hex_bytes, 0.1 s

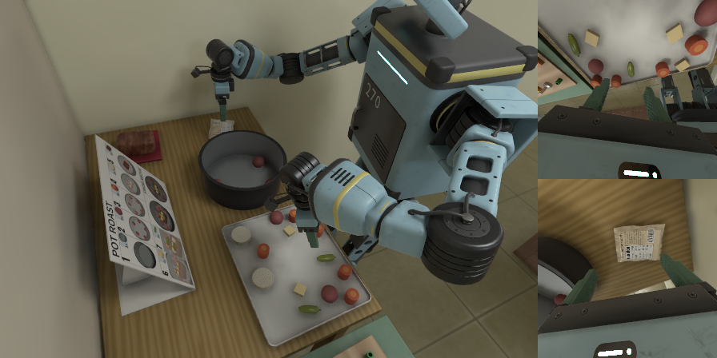R -119 679 989, 0 100 0, -19 0 98, 110. L 173 665 454, 32 94 -6, 18 0 98, 60. Base. Camera 808, 6 72 69, 100 -8 0

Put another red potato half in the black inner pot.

8008008008008008000007837098BD7FC7F1811756800800800
